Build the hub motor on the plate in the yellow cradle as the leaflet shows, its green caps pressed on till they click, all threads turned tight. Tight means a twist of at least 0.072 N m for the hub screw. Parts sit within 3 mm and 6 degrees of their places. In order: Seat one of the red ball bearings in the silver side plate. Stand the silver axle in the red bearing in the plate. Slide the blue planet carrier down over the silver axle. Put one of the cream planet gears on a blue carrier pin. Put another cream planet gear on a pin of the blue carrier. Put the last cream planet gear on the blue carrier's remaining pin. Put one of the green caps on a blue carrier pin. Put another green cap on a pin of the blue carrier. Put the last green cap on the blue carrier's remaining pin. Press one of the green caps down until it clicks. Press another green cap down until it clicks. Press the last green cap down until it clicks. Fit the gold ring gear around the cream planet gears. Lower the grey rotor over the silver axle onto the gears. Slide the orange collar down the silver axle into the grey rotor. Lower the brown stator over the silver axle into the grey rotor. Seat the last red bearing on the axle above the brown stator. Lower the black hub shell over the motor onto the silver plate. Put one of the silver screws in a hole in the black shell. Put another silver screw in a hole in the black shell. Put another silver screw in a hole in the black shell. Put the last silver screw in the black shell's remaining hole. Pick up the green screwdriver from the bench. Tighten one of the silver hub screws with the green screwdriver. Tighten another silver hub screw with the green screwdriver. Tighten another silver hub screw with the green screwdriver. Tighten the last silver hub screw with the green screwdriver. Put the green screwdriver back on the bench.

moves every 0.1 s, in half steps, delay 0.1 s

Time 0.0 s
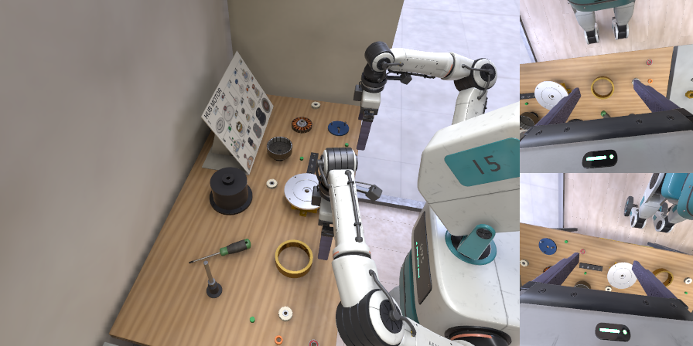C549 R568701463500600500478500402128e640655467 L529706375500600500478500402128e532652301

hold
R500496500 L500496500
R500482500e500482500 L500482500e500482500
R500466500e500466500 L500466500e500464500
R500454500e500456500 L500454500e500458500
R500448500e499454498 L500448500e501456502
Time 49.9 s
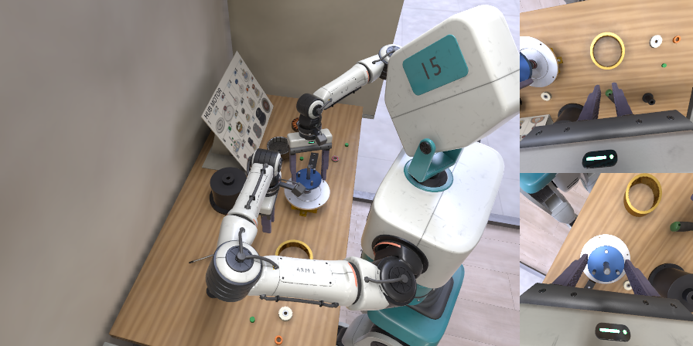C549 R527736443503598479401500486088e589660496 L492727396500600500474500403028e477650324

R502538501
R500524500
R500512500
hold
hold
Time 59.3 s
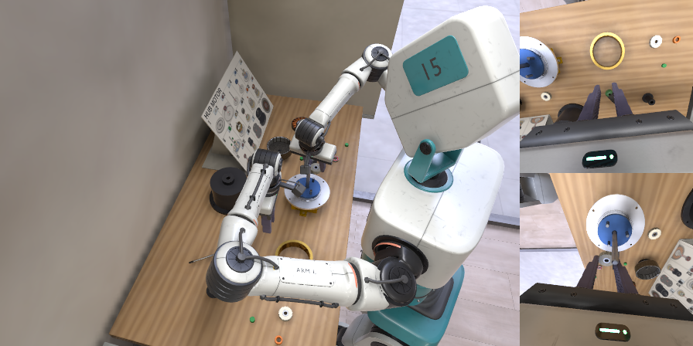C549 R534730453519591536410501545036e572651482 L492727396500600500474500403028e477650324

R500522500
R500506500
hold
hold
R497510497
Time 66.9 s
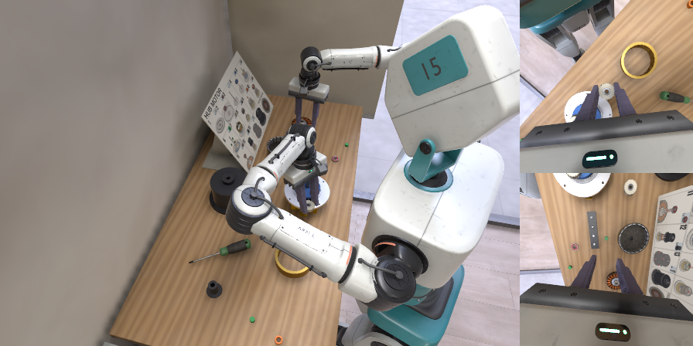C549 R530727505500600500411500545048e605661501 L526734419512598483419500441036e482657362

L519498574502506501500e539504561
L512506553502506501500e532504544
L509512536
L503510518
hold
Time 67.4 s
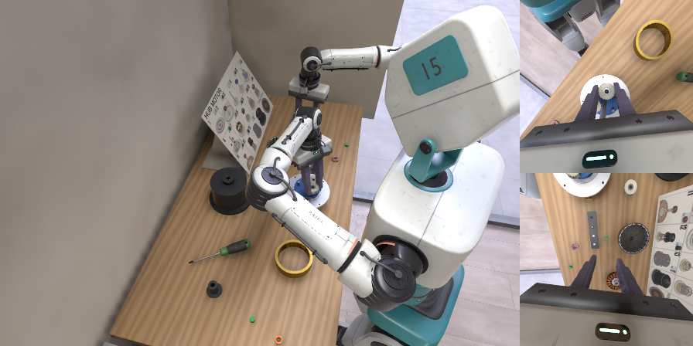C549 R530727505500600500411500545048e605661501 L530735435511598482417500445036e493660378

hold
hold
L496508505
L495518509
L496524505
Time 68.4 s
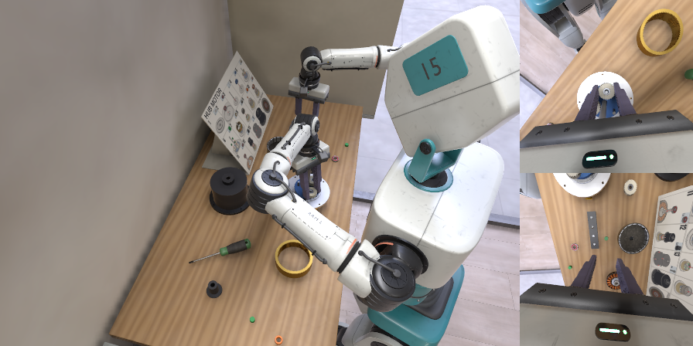C549 R530727505500600500411500545048e605661501 L529743436511598483417500445036e493664379

hold
L500502500500500500512
hold
hold
hold
L500488500
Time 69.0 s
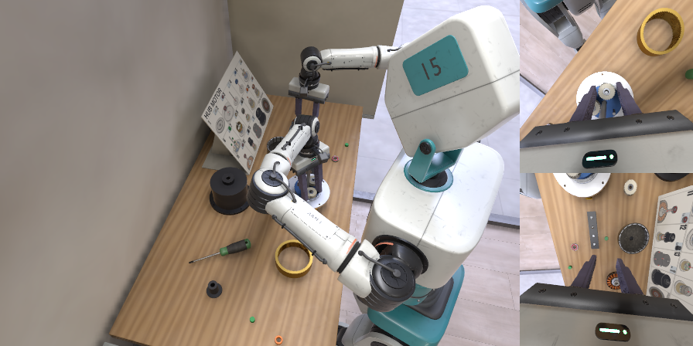C549 R530727505500600500411500545048e605661501 L529744436511598483417500445048e493665380

L500470500
L499452502500500500510
L498436506e509462498
L498434514502500501500
L496442524505502504500
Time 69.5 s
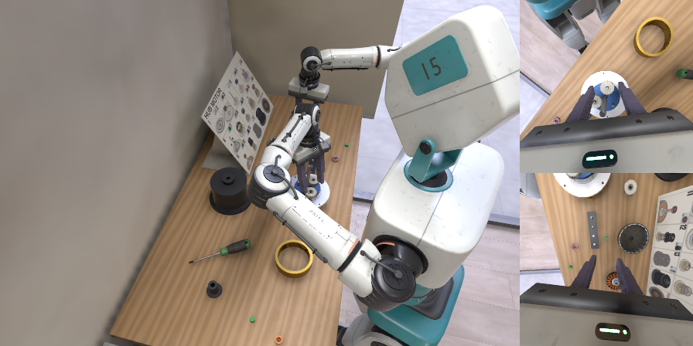C549 R530727505500600500411500545048e605661501 L529731437511598483417500445058e494659379

L494460538509502506500
L490482551511502507500
L487506563512502508500
L480526571514502508500
L473538569516502511500
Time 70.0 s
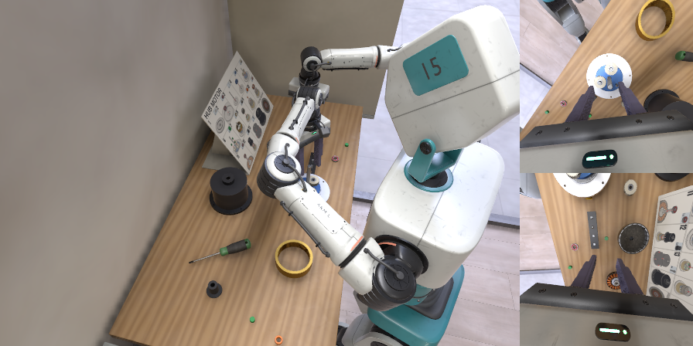C549 R530727505500600500411500545048e605661501 L527726451505600492416500446058e499656383

L462544564518502511500e514518518
L446546552518504511500e499520504
L432546537518504511500e482522489
L421548522518502511500e470520479
L416550510516502509500e464522473
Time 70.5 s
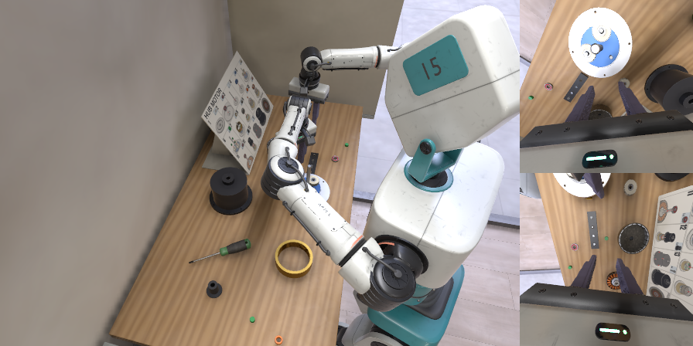C549 R530727505500600500411500545048e605661501 L512738465495600508414500449058e501662387

L426554505512502508500
L443556503509502506500
L464552503507502504500
L481544501
L494528500
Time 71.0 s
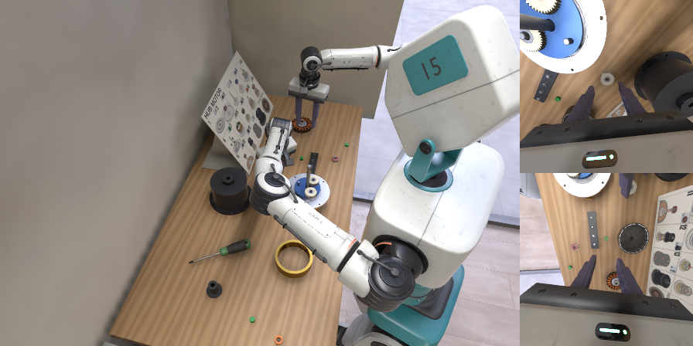C549 R530727505500600500411500545048e605661501 L496753466490598517413500450058e494670382

L500512500501500502500
L500502500
hold
hold
L498518501
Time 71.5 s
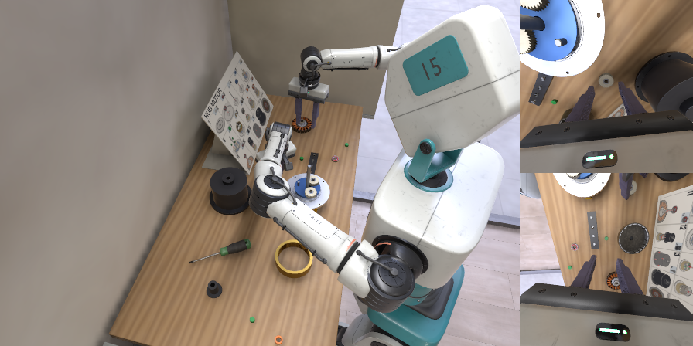C549 R530727505500600500411500545048e605661501 L496756466489598518413500450058e494672382

L495534503
L498538501
L500528500e503512503
L502516501e503502503
hold
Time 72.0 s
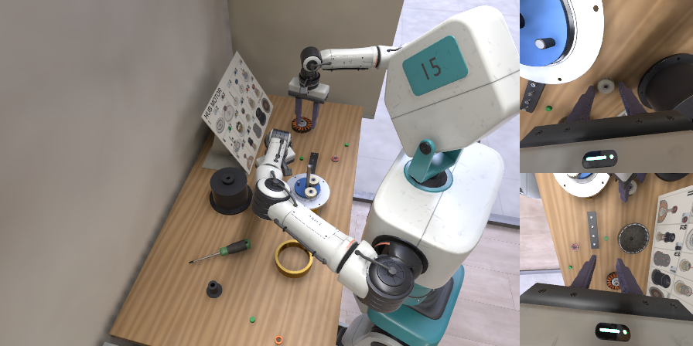C549 R530727505500600500411500545048e605661501 L496763467489598518413500450058e494676383

hold
L498500499500500500460
L498500499500500500460
L500500500500500500460
hold
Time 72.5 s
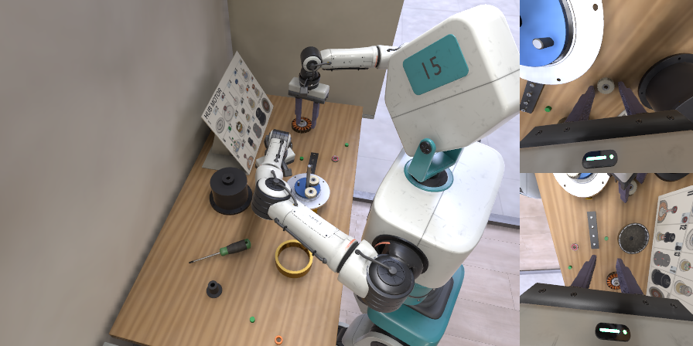C549 R530727505500600500411500545048e605661501 L496763467489598518413500450052e495676383

L500500500500500500460
hold
L500496500
L500484500500498500500
L501468498
L506452493500492500500
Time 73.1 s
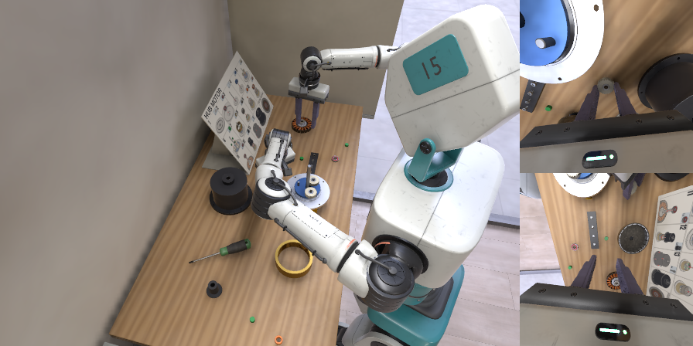C549 R530727505500600500411500545048e605661501 L496762467489598518414500450036e495675383

L516438486501484498500
L530430473499476498500e495444486
L544428462498470499500
L552434454500468500500
L555444451498466499500
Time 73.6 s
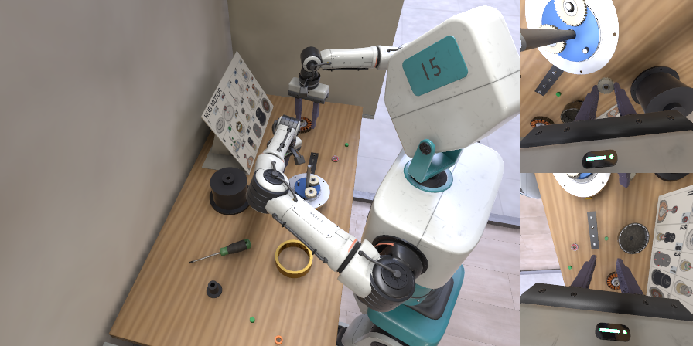C549 R530727505500600500411500545048e605661501 L502745461486598516424500435036e493662379

L551458456498468499500
L545472463498472499500e510464494
L533488472499480498500e505476495
L522502479499488498500
hold
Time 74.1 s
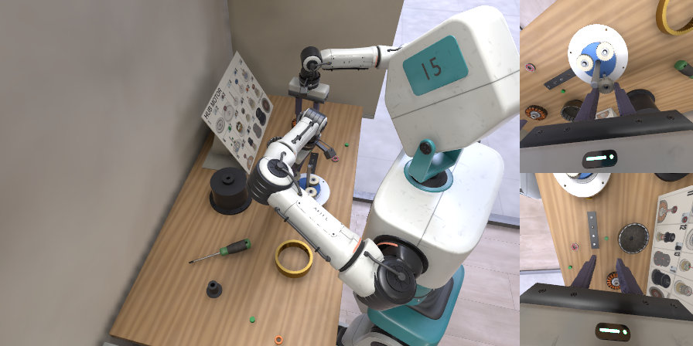C549 R530727505500600500411500545048e605661501 L514735450483598512444500417036e494651376

L503502497
L502500501500500500500
hold
L500502500
L504508499
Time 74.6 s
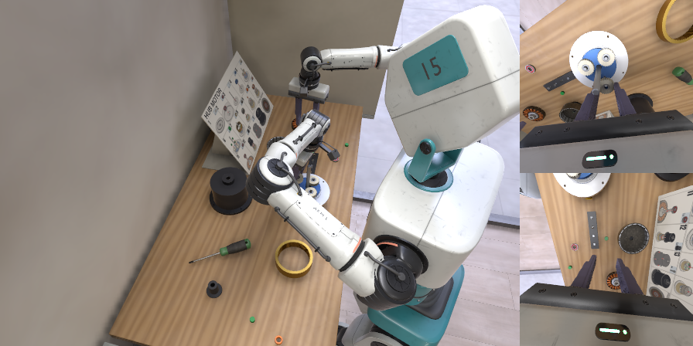C549 R530727505500600500411500545048e605661501 L516735448483598511446500416036e494651376

L509516498
L506518500
L502516501
L500514500
L500514500
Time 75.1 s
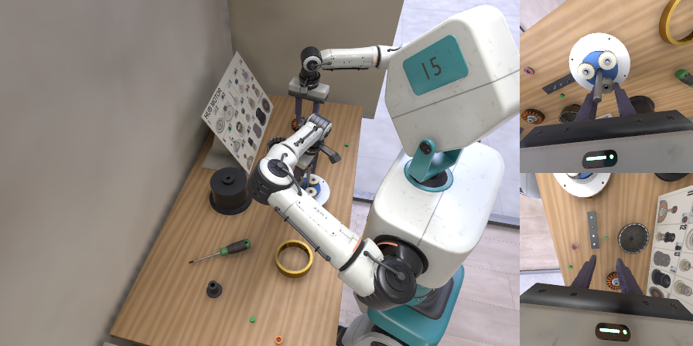C549 R530727505500600500411500545048e605661501 L517739448483598511446500416036e494653377

L500510500
hold
hold
L500510500
L502518499
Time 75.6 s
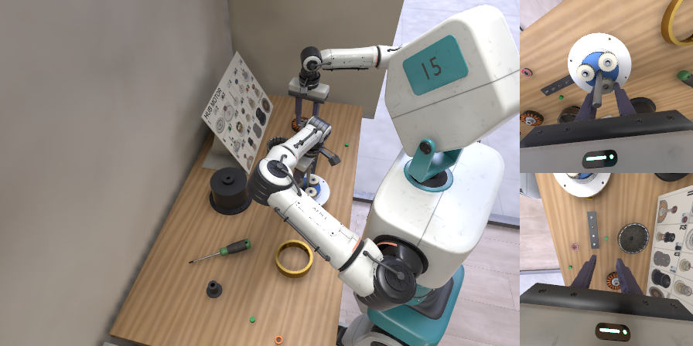C549 R530727505500600500411500545048e605661501 L517741448483598511446500416036e494654377

L502514499
L500504500
hold
hold
L500502500500500500512
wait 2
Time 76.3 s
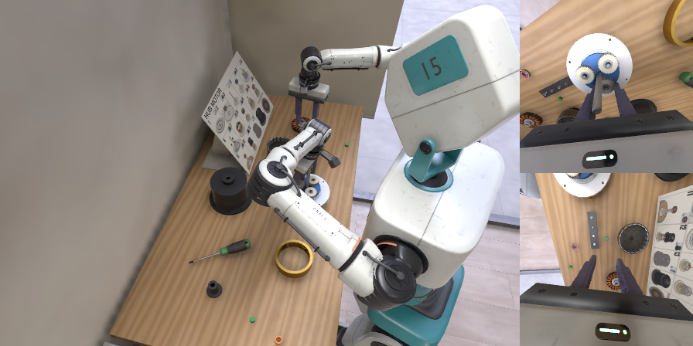C549 R530727505500600500411500545048e605661501 L517743448483598511446500416036e494655378

hold
hold
hold
R510504501498496501487 L500490500
R526510505495492503500 L500472500
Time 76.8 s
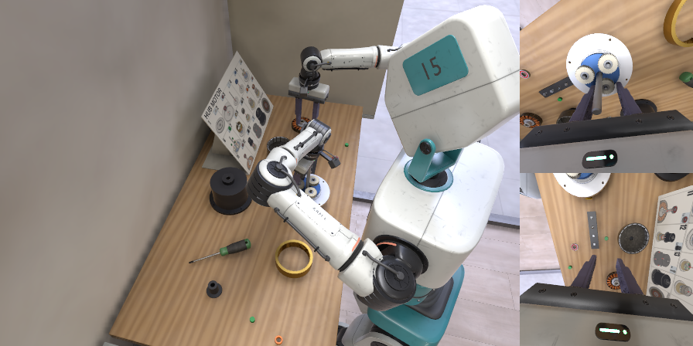C549 R530727505500600500410500544048e605661501 L517743448483598511446500416048e494655378

R545518508491484504500 L497460495
R561526511486474505500 L489456487e495472480
R570530511484470506500 L474462472499500498500e484474467
R573532512482468503500 L460468456497500495500
R573534512481468503500 L448476440496500493500
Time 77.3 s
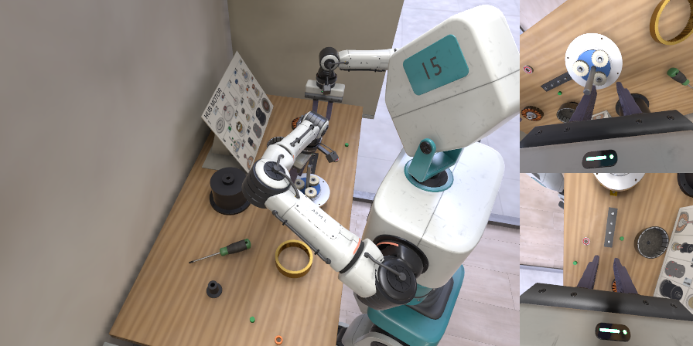C549 R545734507496599488403499524035e620666503 L513733444484598511446500416048e492650373

R574536510481468501500 L438482431494500492500
R576540510482468499500 L433486426492500492500
R573544512482468499500 L434488424492500490500e468502421
R568548510482468499500 L434492424492500490500e474504422
R560550508482468497500 L436494424492500490500e477510425
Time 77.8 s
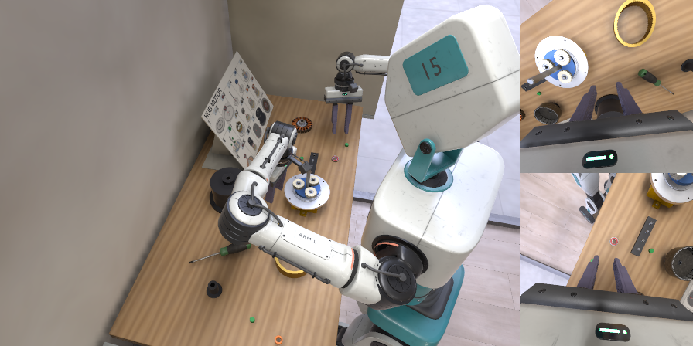C549 R566745510502595470400500494035e633673503 L496728424492600506446501416048e481650351

R544548506485472496500 L440496432492500490500e483510433
R526542503490478497500 L446496440493500494500
R512530501494488498500 L457496451495500496500
R504514501498496499500 L468498464497498497500
L479500478
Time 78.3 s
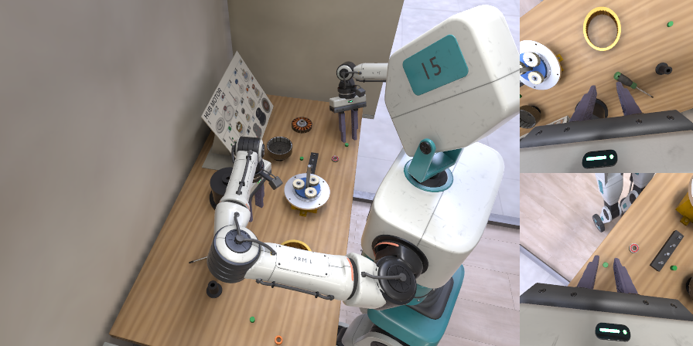C549 R574755511510591460403500475035e632677503 L482727409499600501445500416048e476652333

hold
hold
hold
hold
R498516501
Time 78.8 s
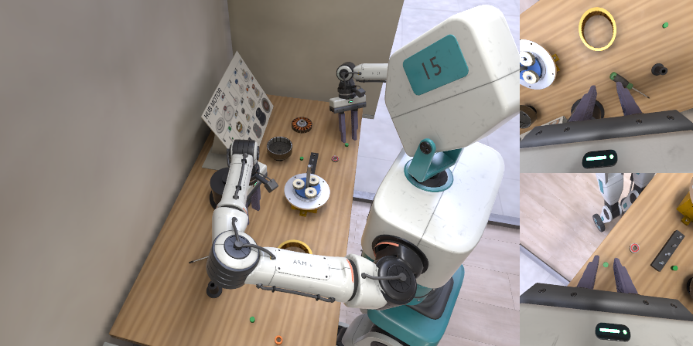C549 R574756511510591461403500474035e632677503 L479727406500600500446500416048e476653331

R497532503
R499534504
R499526502
R500516500
hold
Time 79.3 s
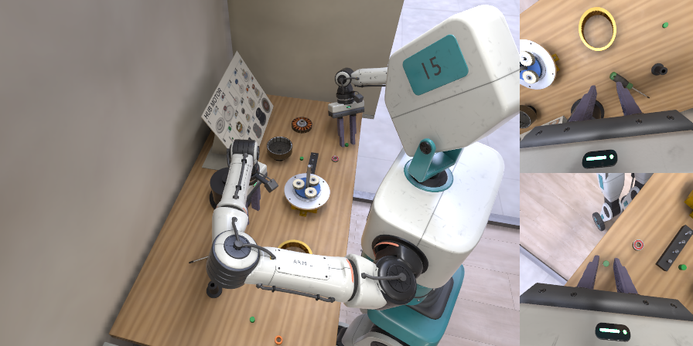C549 R574763512510591461403500474035e630679503 L479727406500600500446500416048e476653331

hold
R500500500500500500465
hold
hold
hold
hold
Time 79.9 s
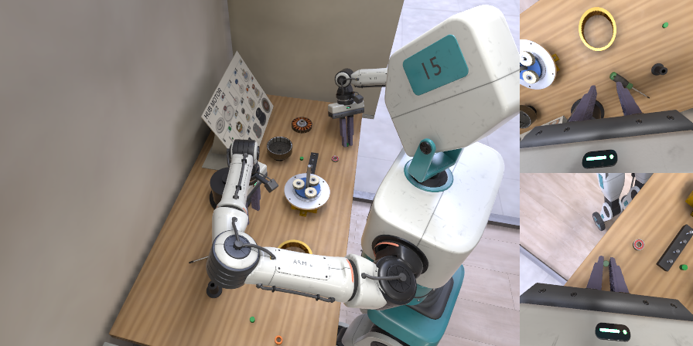C549 R574763512510591461403500474014e630680503 L479727406500600500446500416048e476653331

hold
R500496500
R499482498
R499466498
R494450490500504500500
R487440480500508500500
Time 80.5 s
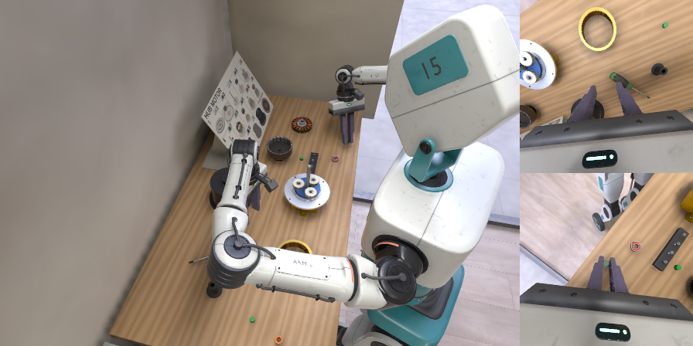C549 R574758511510591461403500475014e631678503 L479727406500600500446500416048e476653331

R477432465500512500500e507476498
R466430449498516499500
R459436437498518499500
R454442432498522499500
R450446426498526499500
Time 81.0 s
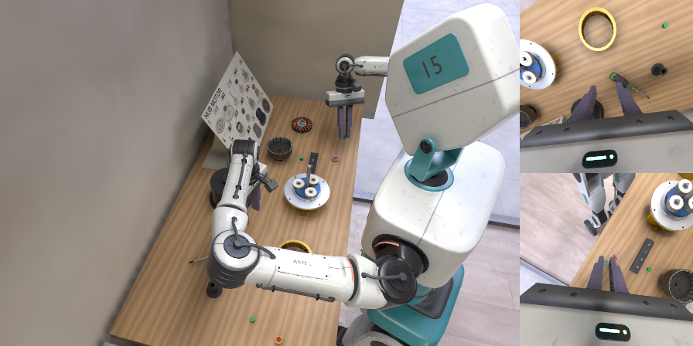C549 R565740498505592460401500489014e634673503 L479727406500600500446500416048e476653331

R447450421498528499500
R445454421498530499500e485478500
R445458421498532501500
R446460419499530502500
R446462419499528502500
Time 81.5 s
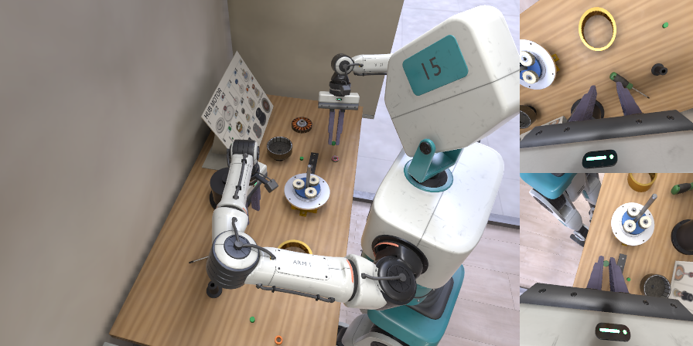C549 R552728479495591460401500514014e630668503 L479727406500600500446500416048e476653331

R446464419498526499500
R447466421498522499500
R451472429498518501500e455474496
R457480436499516502500e458476495
R468492452500512500500e466482495
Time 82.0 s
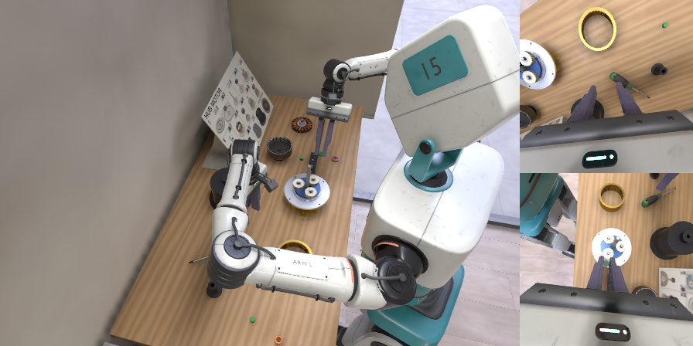C549 R535717456485591462407500537014e619662503 L479727406500600500446500416048e476653331

R478506467498508499500
R488524482
R495542495499500502500
R500556500
R500564500
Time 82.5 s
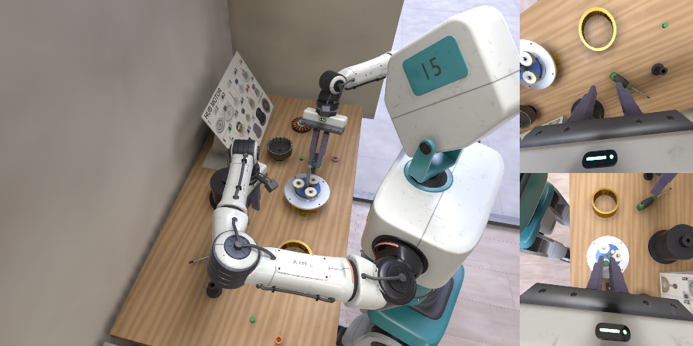C549 R531724449483591463409500541014e612662502 L479727406500600500446500416048e476653331

R500556500
R500540500
R501520502
R499506502
R500500500
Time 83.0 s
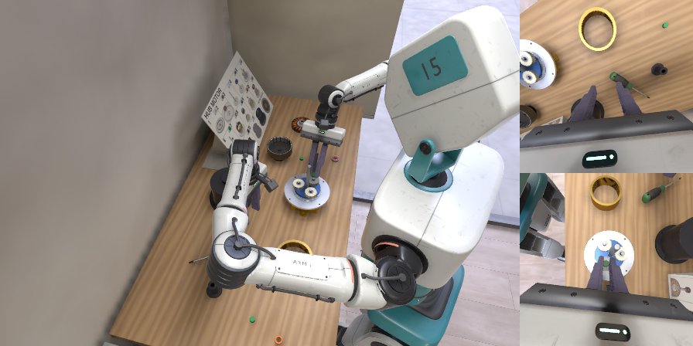C549 R531735449483591463409500541014e612667503 L479727406500600500446500416048e476653331

hold
R500502500
R502510501
R502520501
R500522500
R500520500
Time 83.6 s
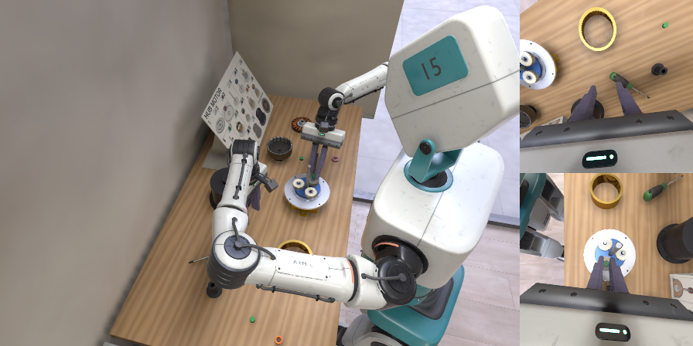C549 R531738449483591463409500541014e612668503 L479727406500600500446500416048e476653331

hold
R500502500
hold
hold
R500502500500500500511
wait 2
